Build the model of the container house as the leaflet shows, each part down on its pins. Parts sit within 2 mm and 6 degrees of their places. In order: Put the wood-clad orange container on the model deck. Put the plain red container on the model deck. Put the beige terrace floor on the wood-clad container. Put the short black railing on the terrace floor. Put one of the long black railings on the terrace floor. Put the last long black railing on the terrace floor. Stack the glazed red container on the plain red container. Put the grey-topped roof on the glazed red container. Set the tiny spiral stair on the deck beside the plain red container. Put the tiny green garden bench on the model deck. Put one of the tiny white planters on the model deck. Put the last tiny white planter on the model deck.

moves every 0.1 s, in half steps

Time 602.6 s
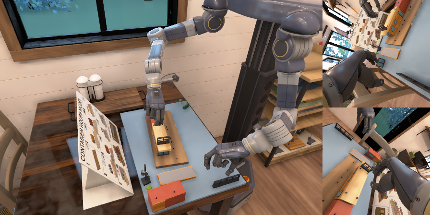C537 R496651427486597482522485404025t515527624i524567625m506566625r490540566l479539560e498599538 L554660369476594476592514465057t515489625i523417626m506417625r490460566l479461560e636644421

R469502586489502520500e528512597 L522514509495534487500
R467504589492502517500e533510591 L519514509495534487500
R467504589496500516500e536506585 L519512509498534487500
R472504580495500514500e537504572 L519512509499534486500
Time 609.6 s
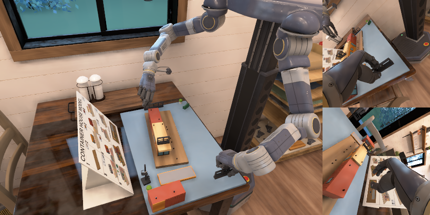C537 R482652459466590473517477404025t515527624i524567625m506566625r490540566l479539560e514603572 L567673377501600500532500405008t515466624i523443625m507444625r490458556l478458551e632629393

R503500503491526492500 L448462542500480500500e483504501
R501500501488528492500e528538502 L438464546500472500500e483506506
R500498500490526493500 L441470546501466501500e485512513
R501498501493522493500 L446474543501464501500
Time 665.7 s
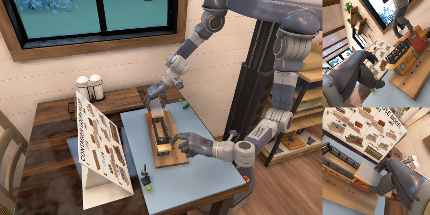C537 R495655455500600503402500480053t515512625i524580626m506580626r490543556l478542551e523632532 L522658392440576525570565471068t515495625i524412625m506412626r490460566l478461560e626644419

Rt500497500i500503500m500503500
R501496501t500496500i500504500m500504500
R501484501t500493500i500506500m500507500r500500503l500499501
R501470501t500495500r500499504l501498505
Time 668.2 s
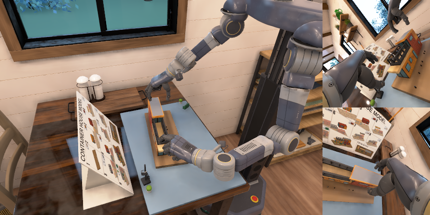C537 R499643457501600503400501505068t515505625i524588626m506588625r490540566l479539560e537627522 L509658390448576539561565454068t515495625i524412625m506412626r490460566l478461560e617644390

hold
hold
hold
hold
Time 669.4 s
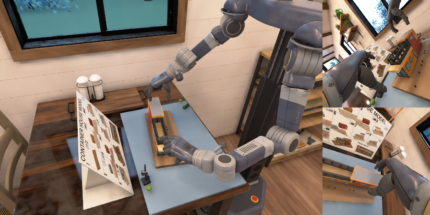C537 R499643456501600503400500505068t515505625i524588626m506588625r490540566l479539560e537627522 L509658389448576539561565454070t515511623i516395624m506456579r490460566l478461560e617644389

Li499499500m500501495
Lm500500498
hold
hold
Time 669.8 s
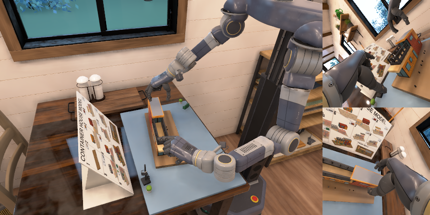C537 R499643456501600503400500505068t515505625i524588626m506588625r490540566l479539560e537627522 L509658389448576539561565454072t515512623i515394624m506457574r490460566l478461560e617644389

L501492499t501488502i500506502
L498484496501498499500t501482502i500512502
L494480489503494494500t500483501i500512501
L489480482502488489500t500488500i500511500
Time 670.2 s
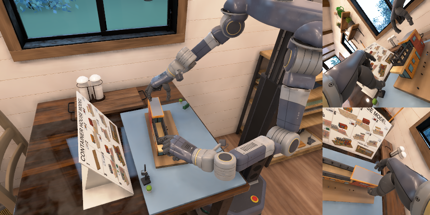C537 R499643456501600503400500505068t515505625i524588626m506588625r490540566l479539560e537627522 L508656387449577538564563457048t515495624i515407626m506457574r490460566l478461560e617643388

L484484477502480483500t500488500i500510500
L481490474503474479500t500491500i500512500
L480494471503472479500t500493500i500511500
L482498472501470479500i500510500
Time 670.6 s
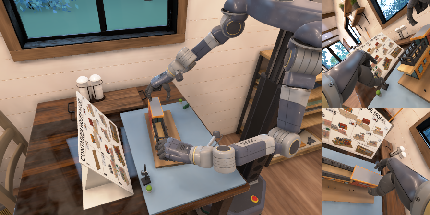C537 R499643456501600503400500505068t515505625i524588626m506588625r490540566l479539560e537627522 L504654380456584531581553473031t515485624i515420626m506457574r490460566l478461560e615642385

L481502474502468480500t500498500i500505500
L481502474504466481500t500498500i500503500
L482504472505466483500t500501500i500502500
L481506474509468484500t500496499i500507499m500500499r500500499l501500499
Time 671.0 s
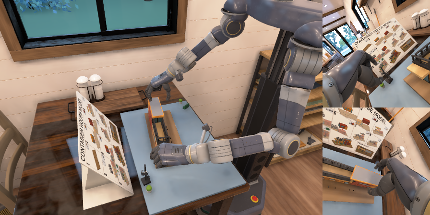C537 R499643456501600503400500505068t515505625i524588626m506588625r490540566l479539560e537627522 L500656374461589524591541496028t515484624i515425626m506457574r490460566l478461560e613642384

L481512474513470482500t500498500i500501500m500499500r500501500l501500500
L481516477515470481500m500500501r500501500
L481518480516470482500m500500501r500500501
L481520485518472481500
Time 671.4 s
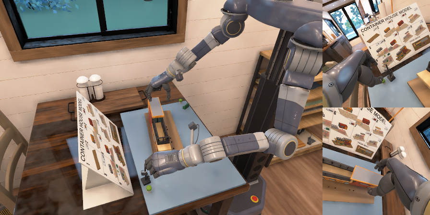C537 R499643456501600503400500505068t515505625i524588626m506588625r490540566l479539560e537627522 L496660369468591527594527521025t515481624i515426626m506457575r490460566l479461560e609640382

L484524491516474480500
L486526495516476480500
L487526499515476481500
L489528503511480483500
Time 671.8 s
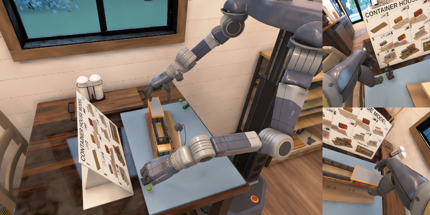C537 R499643456501600503400500505068t515505625i524588626m506588625r490540566l479539560e537627522 L492666368477592533591509540025t515481624i515426626m506457575r490460567l479461560e603638380

L490532507507486487500
L492534512502490491500e489496498
L495530512
L498522509
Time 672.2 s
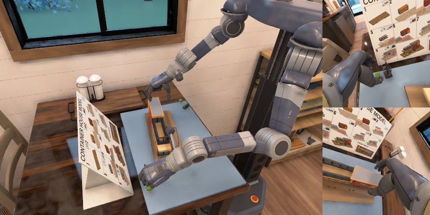C537 R499643456501600503400500505068t515505625i524588626m506588625r490540566l479539560e537627522 L491673369480592533589503546025t515481624i515426626m506457575r490460567l479461560e601637379

L499514507500500500500
L499508504
hold
hold
hold
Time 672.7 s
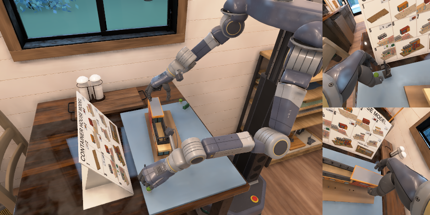C537 R499643456501600503400500505068t515505625i524588626m506588625r490540566l479539560e537627522 L490675370480592533589503546025t515481624i515426626m506457575r490460567l479461560e601637380

L502510507500498500500
L499526513
L494542519
L489552520
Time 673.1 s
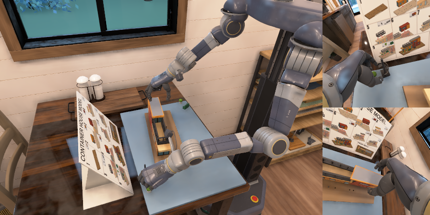C537 R499643456501600503400500505068t515505625i524588626m506588625r490540566l479539560e537627522 L489680372480592533588503547025t515481624i515426626m506457575r490460567l479461560e600638381

L491546519
L494534516
L496522510
L499514507
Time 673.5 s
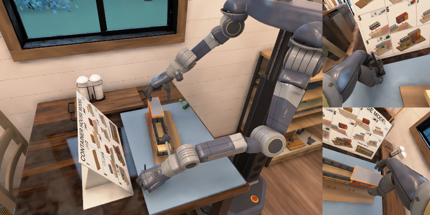C537 R499643456501600503400500505068t515505625i524588626m506588625r490540566l479539560e537627522 L487689375480592533588502547025t515481624i515426626m506457575r490460567l479461560e598638383

hold
hold
hold
hold
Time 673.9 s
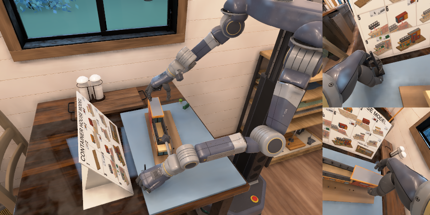C537 R499643456501600503400500505068t515505625i524588626m506588625r490540566l479539560e537627522 L487689376479592533588503547025t515481624i515426626m506457575r490460566l479461560e598638383

Lr500500499
Lt500492500i500508500r500500499
L503504500t500497500i500503500
Lt500493499i500507499m500500498r500500499l500499499
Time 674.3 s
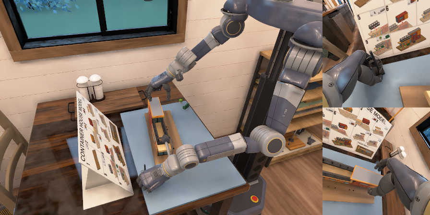C537 R499643456501600503400500505068t515505625i524588626m506588625r490540566l479539560e537627522 L487689375480592533588503547019t515477624i516430626m506457575r490460565l479461560e598638383

Lt501489497i501511497m500500497r500500497l500500497
L503502503t501487497i501513497m500500497l501500497
Lm500500497r500500497l501500497
Lt500491499i501510498m500500497r500500497l501499497
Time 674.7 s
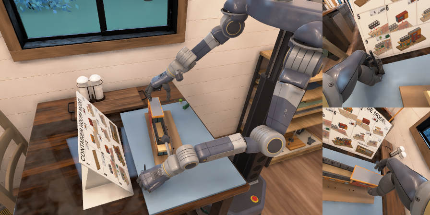C537 R499643456501600503400500505068t515505625i524588626m506588625r490540566l479539560e537627522 L487689375480592533588503547015t516474624i515432625m506456571r490460561l479461556e598638383

Lt500490498i501511497m500500497
Lm500500497r500499497l500500498
Lm500500497r500499497l500500498
Lm500500497l500500498
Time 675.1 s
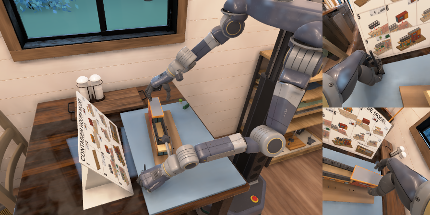C537 R499643456501600503400500505068t515505625i524588626m506588625r490540566l479539560e537627522 L487689376480592533588503547015t515474624i515432625m506456566r490459558l479460553e598638383

hold
Lm500500497r500499499l500499498
L501496501
L501488501
L501476501t500492498i502509498m500499499r499499499l500499499
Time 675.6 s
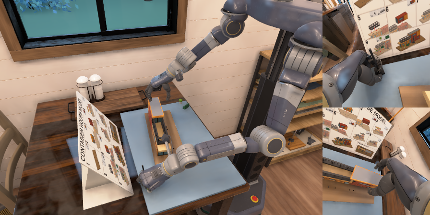C537 R499643456501600503400500505068t515505625i524588626m506588625r490540566l479539560e537627522 L487688376480592533588503547011t515473624i515436624m506456563r490458557l478459551e598638383

L503466500t500495499i501504499l500499500
L501466501t500499500i500501500m500499501r500499500l500500501
L500476500m500500502r500500502
L500488500t500498500i500503500l501501502
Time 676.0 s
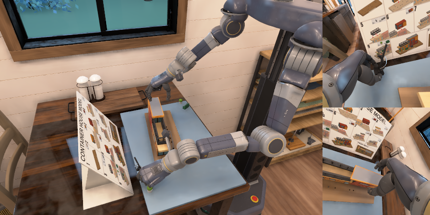C537 R499643456501600503400500505068t515505625i524588626m506588625r490540566l479539560e537627522 L487682376480592533588503547012t515472624i515435625m506456564r490458557l478459552e599638383

L501494501i500504500m500500502
Lt500496500r500500501
Li500503500
Lt500496499i500503499m500500501
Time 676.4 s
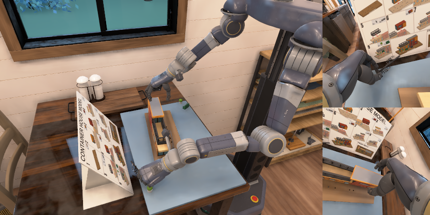C537 R499643456501600503400500505068t515505625i524588626m506588625r490540566l479539560e537627522 L487682376480592533588503547008t516469624i515437625m506456566r490458559l479460553e599638383

Li501504499
hold
Lt500498500l500500501
Li500502500
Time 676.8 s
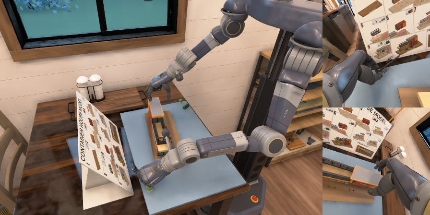C537 R499643456501600503400500505068t515505625i524588626m506588625r490540566l479539560e537627522 L487682376480592533588503547005t516468623i516440624m506456566r490458559l478460553e599638383

hold
hold
Lm500500501r500501501
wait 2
Lm500500501r500500501
Li500501500l501500501
Lt499504500i499495500m500500502r500500502l500500502
Lt499512501i499487501m500502504l501502503
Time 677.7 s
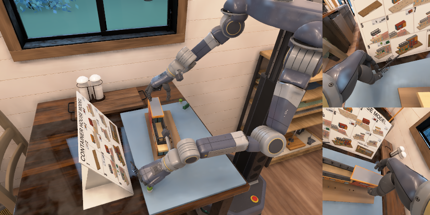C537 R499643456501600503400500505068t515505625i524588626m506588625r490540566l479539560e537627522 L487682376480592533588503547006t516469624i516439625m507456568r490459561l479460555e599638383

Lt499515501i499484501m500501504r500500502l500502503
Lt500512500i499485500m500501504r500500502l501501503
Lt500507500i499490500m500499503r500500502
Li500496500r500500502
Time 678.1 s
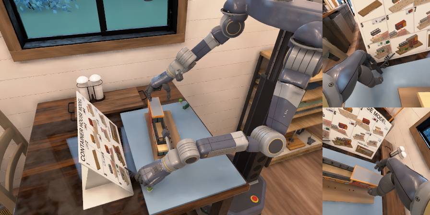C537 R499643456501600503400500505068t515505625i524588626m506588625r490540566l479539560e537627522 L487682376480592533588503547029t515483624i515421625m507457573r490459563l479461558e599638383

Li500501500r500500502l500500501
hold
Lr500501501
Lr500501501
L503496500
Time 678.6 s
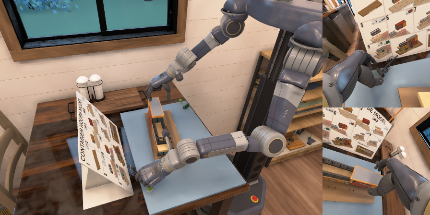C537 R499643456501600503400500505068t515505625i524588626m506588625r490540566l479539560e537627522 L487682376480592533588503547031t515485624i515422625m507456574r490459566l479461559e599638383

L503492500
L501490501
L501492501
L501494501
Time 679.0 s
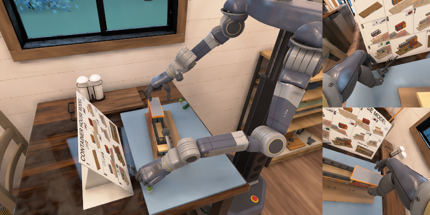C537 R499643456501600503400500505068t515505625i524588626m506588625r490540566l479539560e537627522 L487681376480592533588503547031t515485624i515422625m507456574r490460566l479461559e599638383

hold
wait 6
L503498497 B500500499
L505498494501498501500 B500500497
L508498491 B500501495
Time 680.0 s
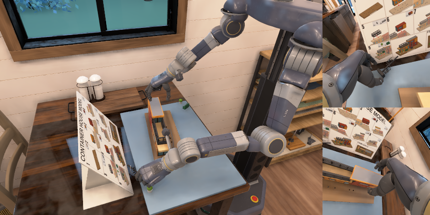C537 R499643457501600503400500505068t515505625i524588626m506588625r490540566l479539560e537627522 L487681375479592534588503547031t515485624i515422625m507456574r490460566l479461559e599638383

L510498490500496500500 B500502493
L512498487 B499502491
L516500482500496500500 B499502489
L518500481500494500500 B500502487
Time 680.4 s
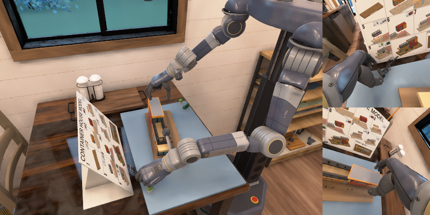C537 R499643459501600503400500508068t515505625i524588626m506588625r490540566l479539560e539627524 L487681375479592534588503547031t515485624i515422625m507456574r490460566l479461559e599639383

L518498478500494500500 B500502485
L519498474500494500500e514500494 B499502484
L522500474500494500500 B499502483
L524498471500492500500 B500503482
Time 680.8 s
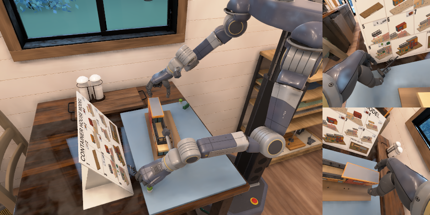C537 R499643464501600503401500513068t515505625i524588626m506588625r490540566l479539560e543627527 L487681375479592534588503547031t515485624i515422625m507456574r490460566l479461559e599640383

L526498469500492500500 B500504480
L524500468500492500500 B499504479
L524498465500492500500 B499503478
L527498465500490500500 B499503478
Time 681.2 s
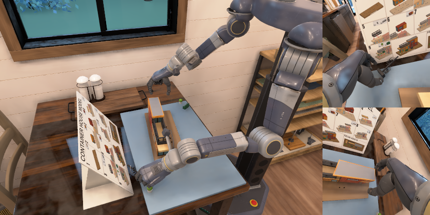C537 R500643471501600503402500519068t515505625i524588626m506588625r490540566l479539560e547627531 L487681375479592534588503547031t515485624i515422625m507456574r490460566l479461559e598641385

L530498465499490499500 B499504477
L531498463499490499500 B499504477
L530498462500490500500 B499504476
L527500462500492500500 B499504476
